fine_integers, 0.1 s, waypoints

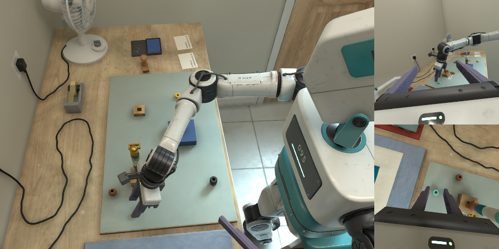R 596 -19 68, 37 4 -93, 12 -99 0, 46. L 424 174 293, 56 -83 -7, -83 -55 -6, 128. Base. Camera 488 386 1015, -7 -60 -80, -99 11 1
59629,-1902,6753,-30586,-1868,-5856,4551,42400,17431,29260,16849,-9622,16205,12800,0,0,0

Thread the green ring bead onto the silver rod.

59828,-1923,6353,-30611,-1718,-5976,4551,42408,17470,29278,16840,-9610,16211,12800,30,-7,7
